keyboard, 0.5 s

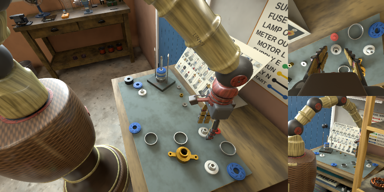R 212 506 292, 0 100 0, -5 0 -100, 64. Base. Camera 555, -5 72 69, 100 8 0

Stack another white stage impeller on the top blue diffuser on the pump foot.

> f3 x33
